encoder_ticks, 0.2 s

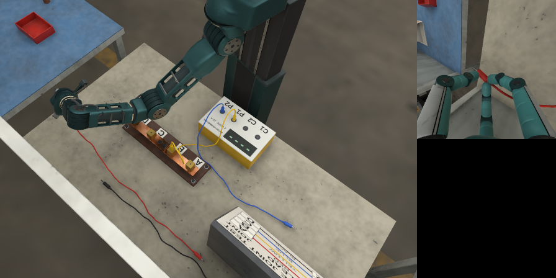R joints 11 44 74 -70 -91 -107, 598 -278 176, 13 -54 -83, 18 84 -51, 14, tips 0 -25 152, 10 5 151, -8 5 150. Torso joints 675. Base. Camera 624 554 1228, -31 -34 -89, -78 62 4
2168,2551,2889,1254,1018,829,14,0,-25,152,10,5,151,-8,5,150,675,0,0,2048

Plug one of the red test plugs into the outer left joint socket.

2191,2529,2921,1248,1050,830,0,0,-25,153,-2,-1,144,2,-1,143,675,0,0,2048
